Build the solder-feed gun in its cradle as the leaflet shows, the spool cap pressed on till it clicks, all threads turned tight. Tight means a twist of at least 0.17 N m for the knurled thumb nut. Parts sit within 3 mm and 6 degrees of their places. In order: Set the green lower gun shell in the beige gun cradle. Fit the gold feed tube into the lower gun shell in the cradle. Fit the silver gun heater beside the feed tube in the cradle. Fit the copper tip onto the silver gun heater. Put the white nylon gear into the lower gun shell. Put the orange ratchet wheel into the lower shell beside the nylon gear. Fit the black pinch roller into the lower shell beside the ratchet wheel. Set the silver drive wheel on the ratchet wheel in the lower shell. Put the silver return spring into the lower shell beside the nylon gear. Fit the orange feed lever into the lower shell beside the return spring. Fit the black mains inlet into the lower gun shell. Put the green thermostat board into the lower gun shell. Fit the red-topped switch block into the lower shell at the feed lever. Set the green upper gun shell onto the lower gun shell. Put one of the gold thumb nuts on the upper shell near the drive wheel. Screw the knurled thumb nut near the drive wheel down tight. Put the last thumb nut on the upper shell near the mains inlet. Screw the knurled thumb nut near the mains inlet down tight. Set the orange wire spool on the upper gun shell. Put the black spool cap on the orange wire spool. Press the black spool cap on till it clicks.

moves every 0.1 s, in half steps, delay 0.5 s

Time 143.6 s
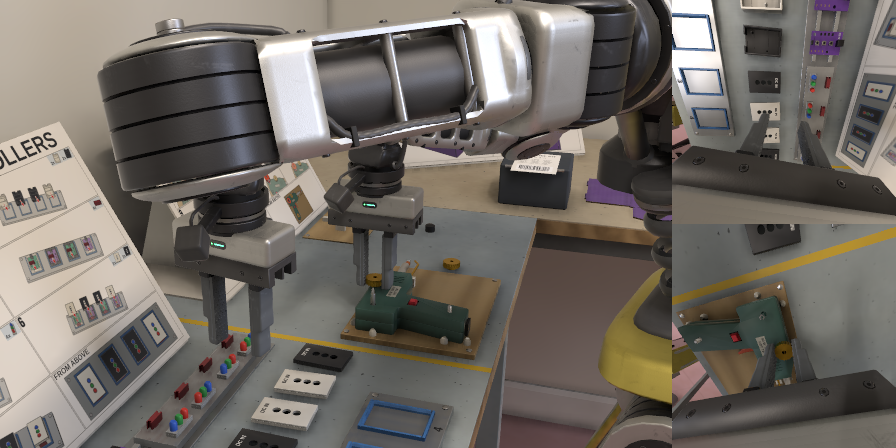C521 R514613486500600500408500539022e569572531 L477601426500600500413500550041e481526357

hold
R500500500500476500500
R500500500500432500500
R500500500500402500500
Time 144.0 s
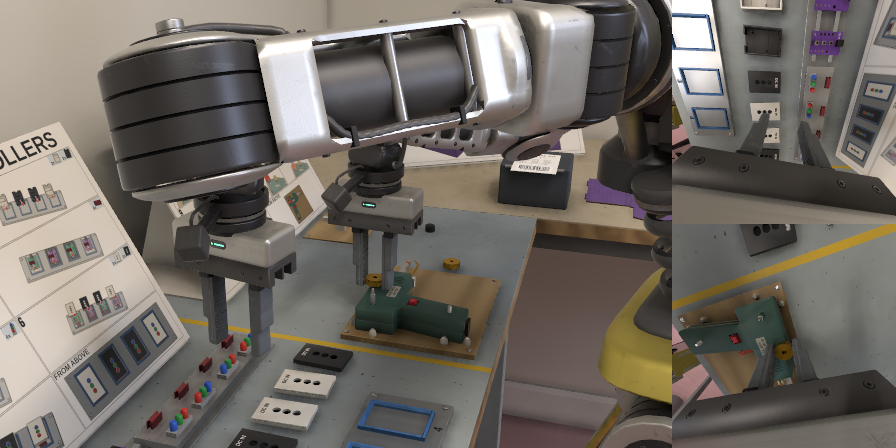C521 R514613486500600500408500539029e569572531 L477601426500600500413500550041e481526357

R500500500500394500500
R500500500500394500500
R500498500500394500500
R500498500498392499500
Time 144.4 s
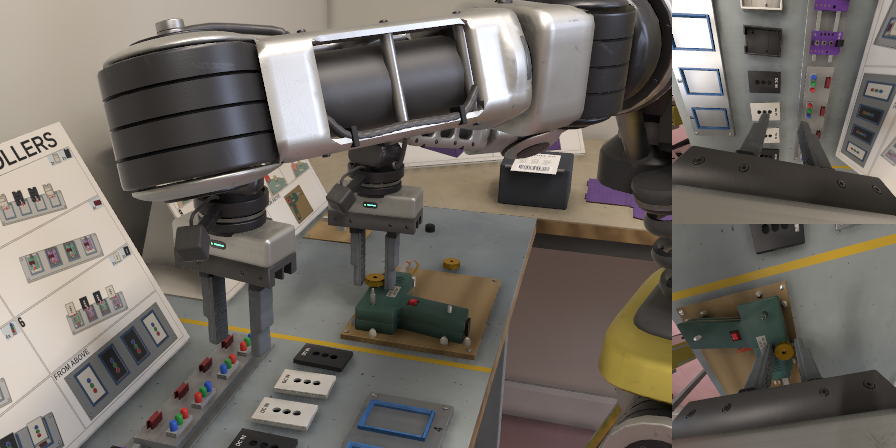C521 R514613486500600500401500516029e568570532 L477601426500600500413500550041e481526357

R500500500498392499500
R499500502499394502500
R500500500499394502500
R502500501500392500500
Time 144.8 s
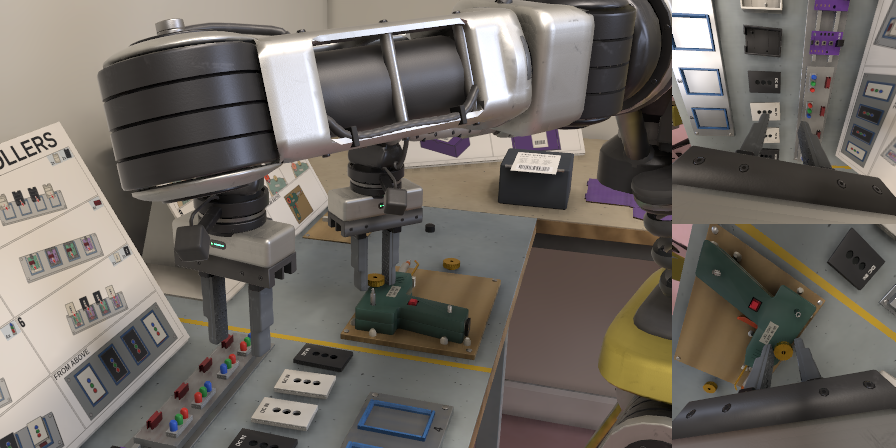C521 R514613486500600500420500439029e565563536 L477601426500600500413500550041e481526357

R500500500500392500500
R500500500500394500500
R500500500500394500500
R500500500500392500500
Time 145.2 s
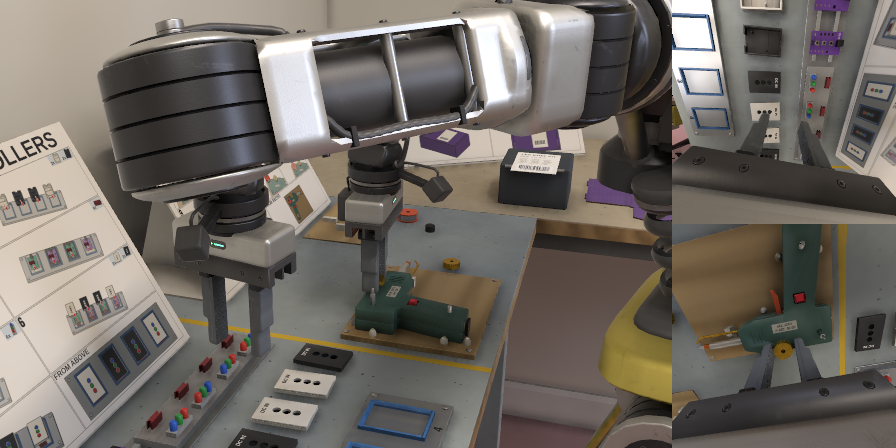C521 R514613486500600500490500401029e563557539 L477601426500600500413500550041e481526357

R500500500500392500500
R500500500500394500500
R500500500498394499500
R500500500498392499500
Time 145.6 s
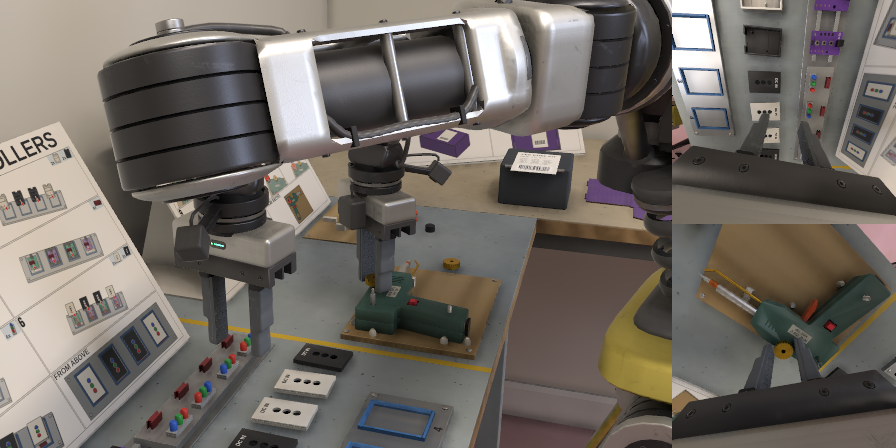C521 R514613487500600500566500425029e561552540 L477601426500600500413500550041e481526357

R500500500500392500500
R500498500499394502500
R500498500499394502500
R500500500500394500500
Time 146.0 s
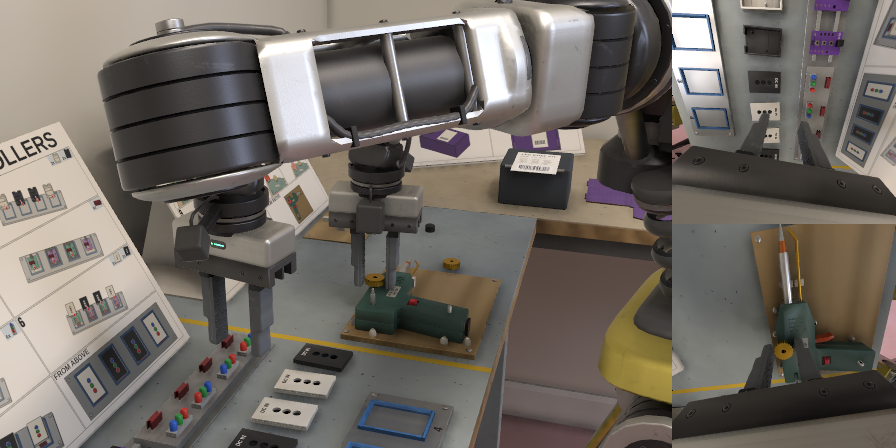C521 R514613486500600500600500496029e560547541 L477601426500600500413500550041e481526357

R500500500500392500500
R498500499500392500500
R500500500500392500500
R500500500500418500500
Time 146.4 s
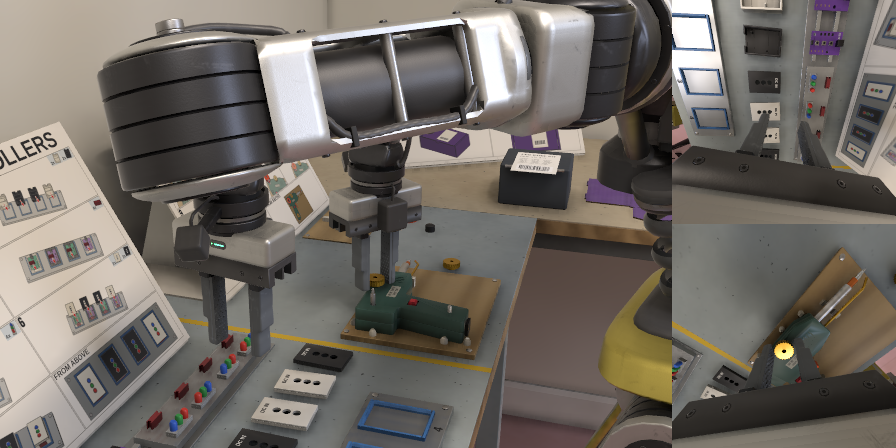C521 R514613487500600499571501570029e559543542 L477601426500600500413500550041e481526357

R502500501500462500500
R500500500500490500500
hold
hold
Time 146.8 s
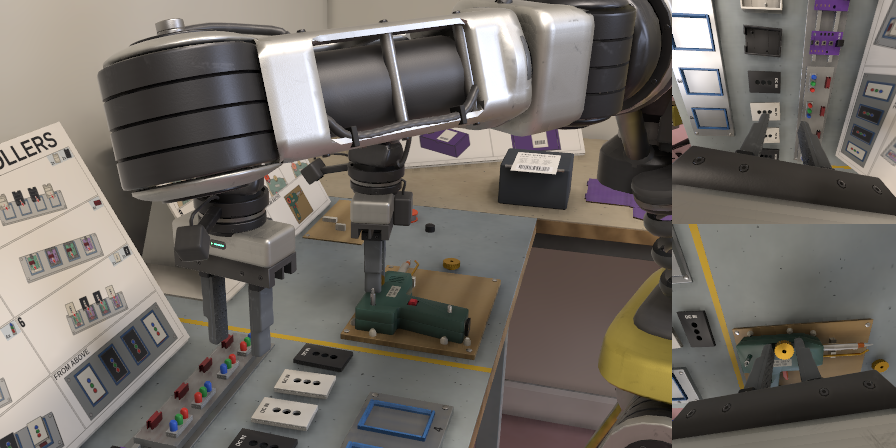C521 R514613486500600499497501600029e557539541 L477601426500600500413500550041e481526357

R500500500500502500483
hold
R500500500500500500500
hold
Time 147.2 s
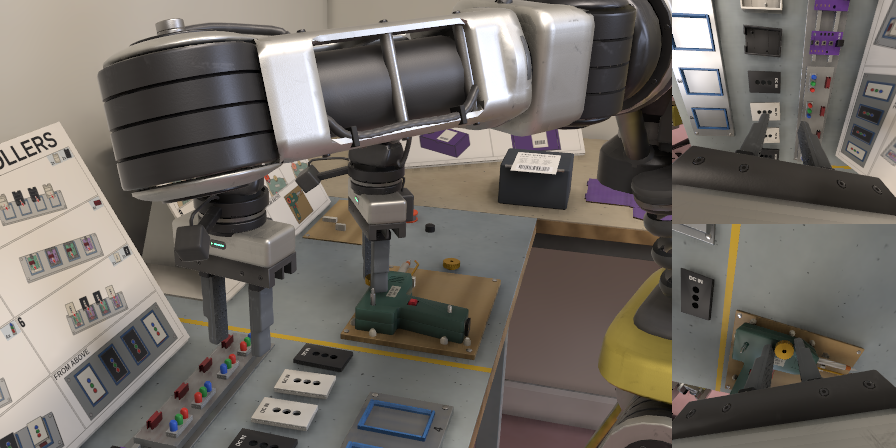C521 R514613487500600500480500598029e557538541 L477601426500600500413500550041e481526357

R500500500500524500500
R500500500500568500500
R500500500500598500500
R500500500500606500500
R500500500500606500500
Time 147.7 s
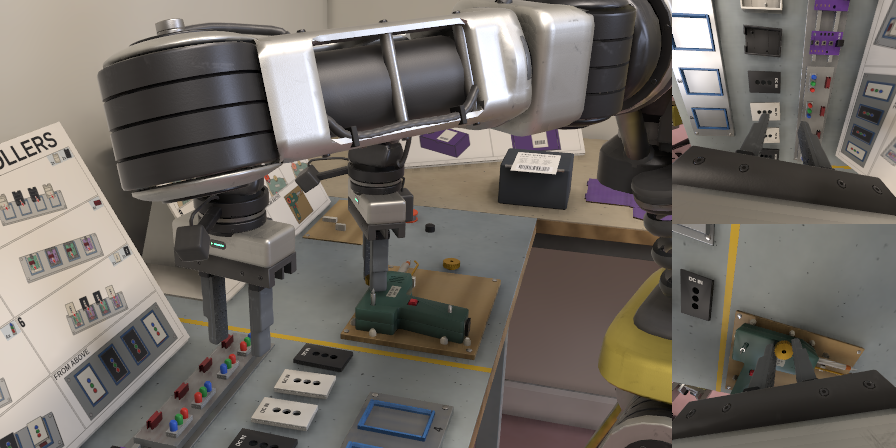C521 R514613487500600500480500598023e557538541 L477601426500600500413500550041e481526357

R500500500500606500500
R500500500500608500500
R500500500501608498500
R500500500500606500500
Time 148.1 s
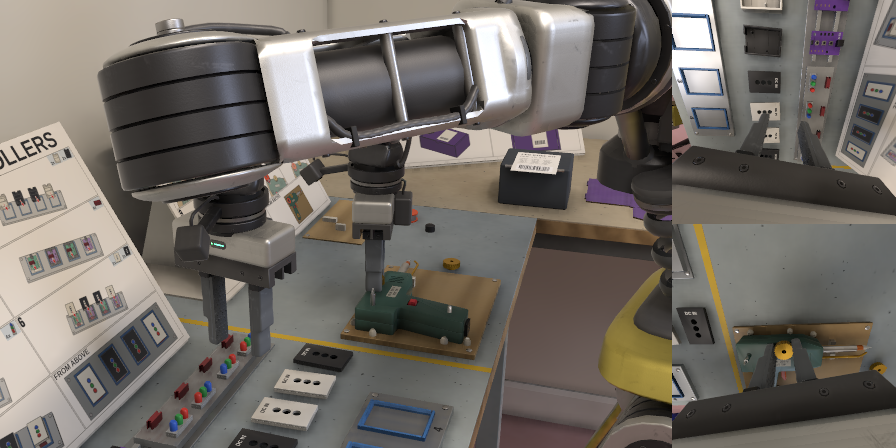C521 R514613487500600500534500594023e558541541 L477601426500600500413500550041e481526357

R500500500500606500500
R500500500500608500500
R500500500500608500500
R500500500498608499500
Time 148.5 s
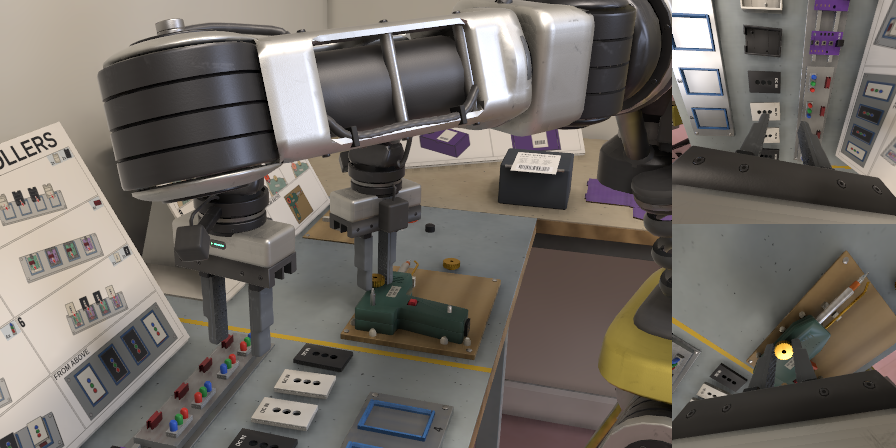C521 R514613487500600500592500540023e559545541 L477601426500600500413500550041e481526357

R500500500498608499500
R500500500500606500500
R500500500501606498500
R501498498500608500500
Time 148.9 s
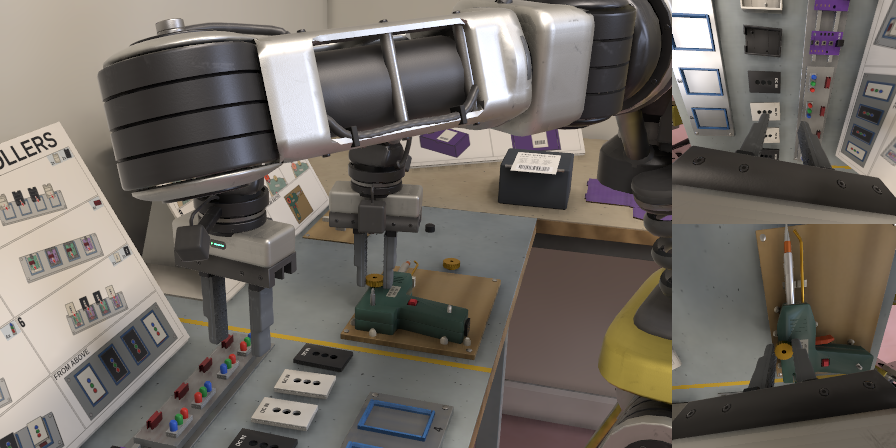C521 R514613487500600500592500461023e561550541 L477601426500600500413500550041e481526357

R501498498500608500500
R500500500498606499500
R498500499500606500500
R500500500500608500500
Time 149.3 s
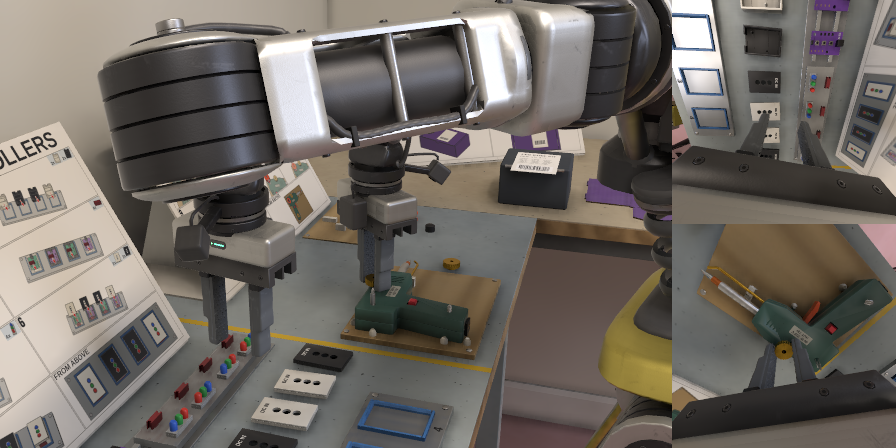C521 R514613487500600500535500406023e563555540 L477601426500600500413500550041e481526357

R500500500500608500500
R500500500498608499500
R500500500498608499500
R500500500500606500500
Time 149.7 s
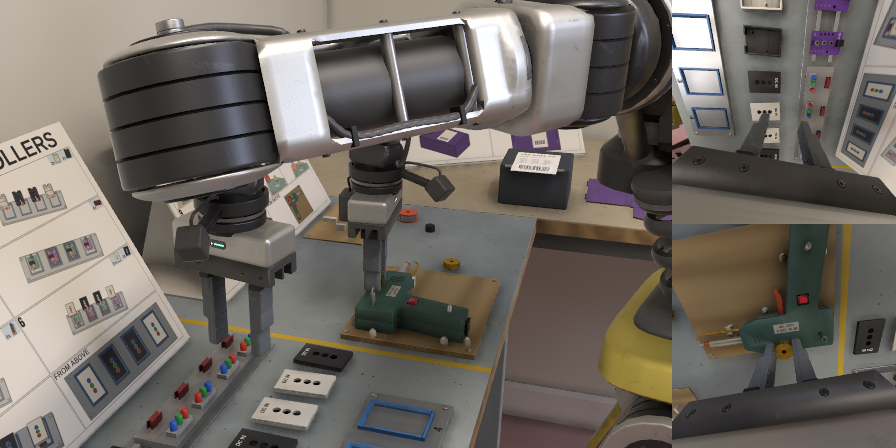C521 R514613487500600500455500411023e565560538 L477601426500600500413500550041e481526357

R498498499500606500500
R498498499500582500500
R500500500500540500500
hold
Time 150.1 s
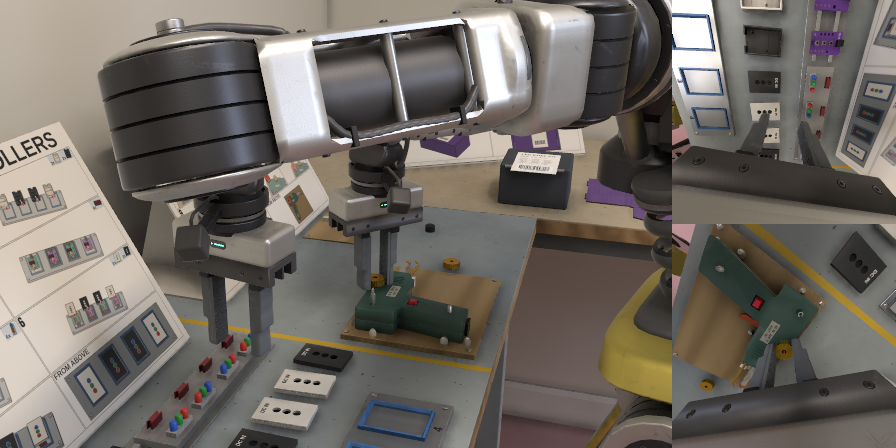C521 R514613487500600499404500472023e567567535 L477601426500600500413500550041e481526357

hold
R500498500500500500510
R500498500500500500507
hold
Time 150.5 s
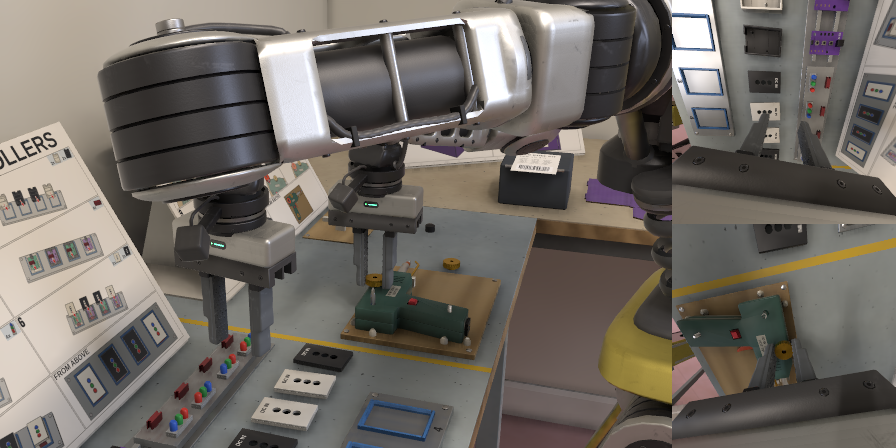C521 R514613486500600500407500537023e569571532 L477601426500600500413500550041e481526357

hold
R500500500500492500500
R500500500500454500500
R500502500500414500500
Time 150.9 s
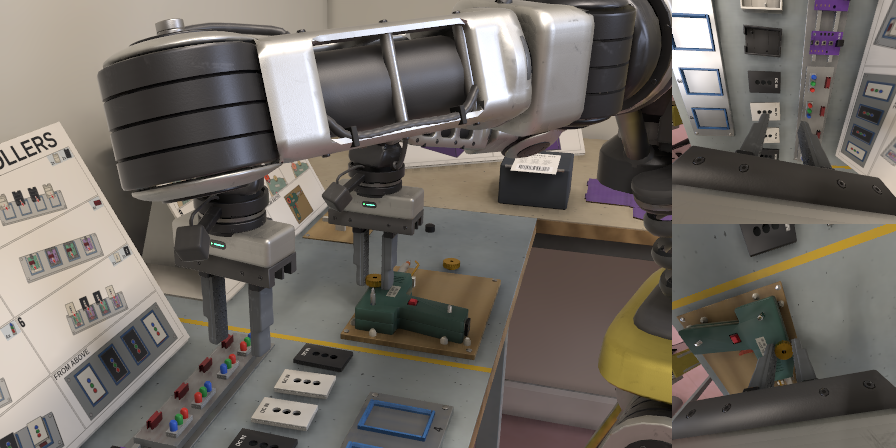C521 R514613487500600500408500539032e569571532 L477601426500600500413500550041e481526357

R500502500500396500500
R500500500500394500500
R500498500500394500500
R500500500500392500500
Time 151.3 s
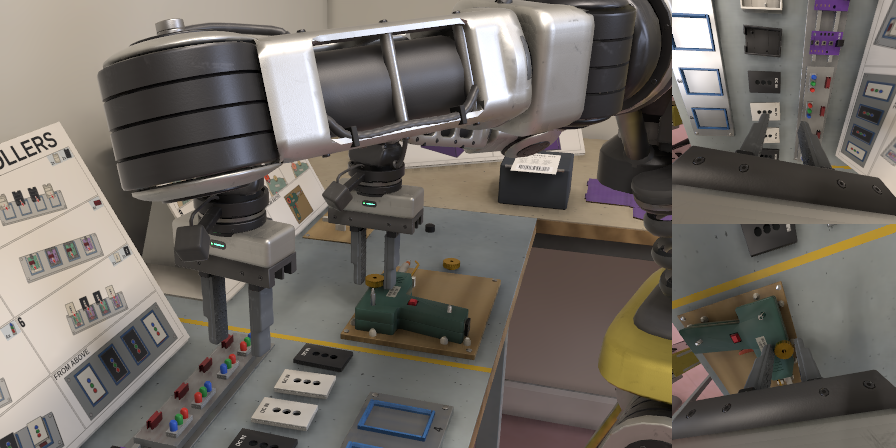C521 R514613486500600499405500532030e568570533 L477601426500600500413500550041e481526357

R500500500500392500500
R500500500500394500500
R500500500499394502500
R500500500499392502500
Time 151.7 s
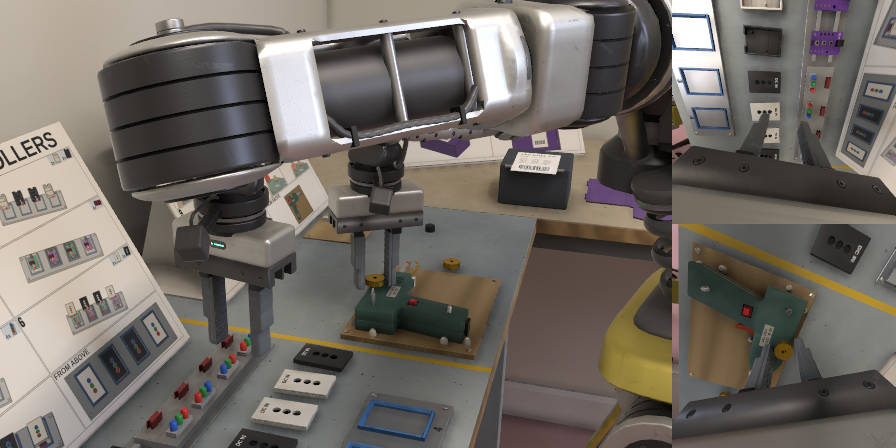C521 R514613486500600500410500457030e566563536 L477601426500600500413500550041e481526357

R500500500500392500500
R500500500500394500500
R500500500500394500500
R502500501500392500500
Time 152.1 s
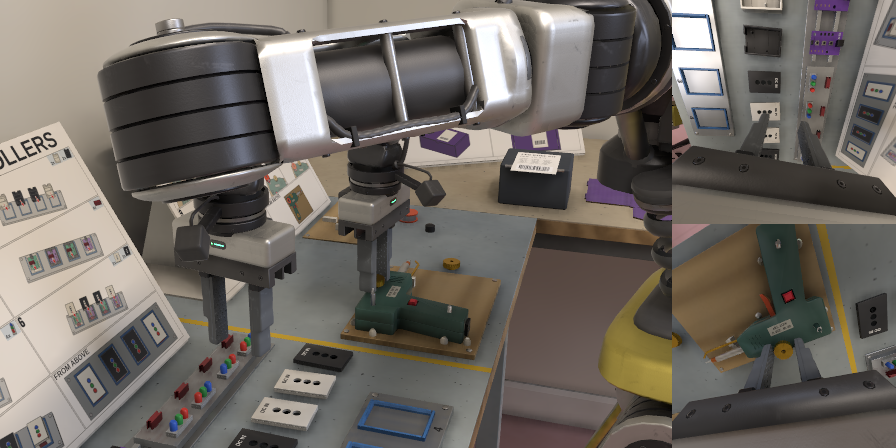C521 R514613486500600500470500405030e563557539 L477601426500600500413500550041e481526357

R500498500500392500500
R500498500500394500500
R500500500500394500500
R500500500500392500500
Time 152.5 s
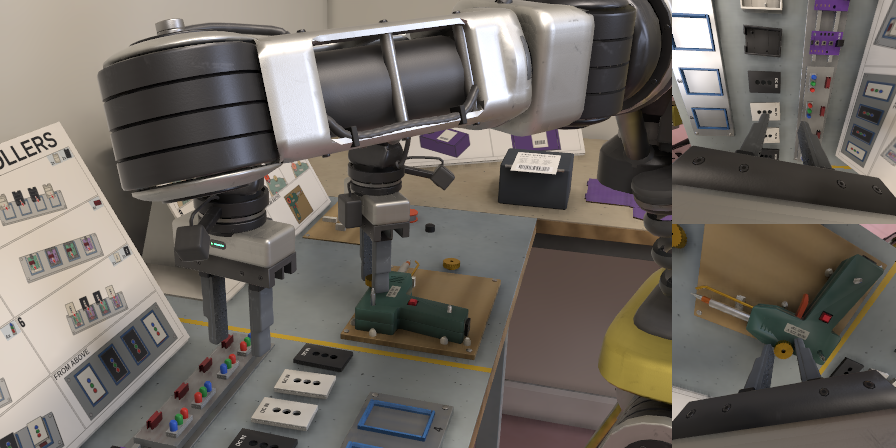C521 R514613486500600500549500413030e561552540 L477601426500600500413500550041e481526357

R500500500500392500500
R500500500498394499500
R500500500500394500500
R498500499500392500500
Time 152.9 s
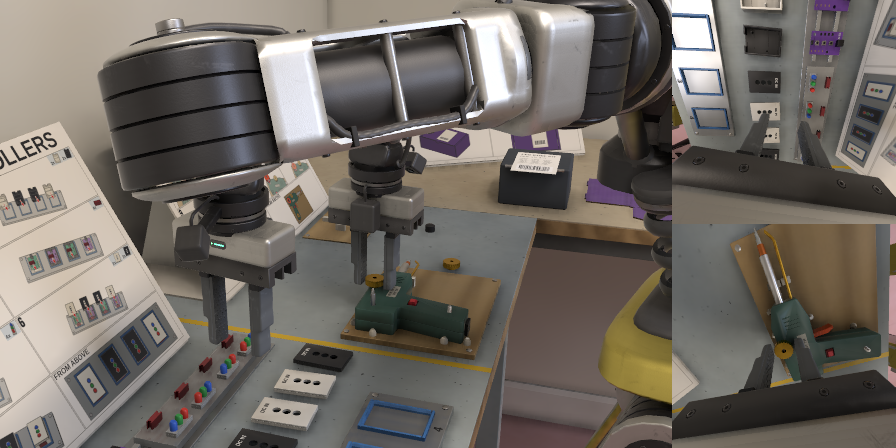C521 R514613487500600500597500476030e560547541 L477601426500600500413500550041e481526357

R500500500500392500500
R500500500500394500500
R500500500500394500500
R500500500500400500500
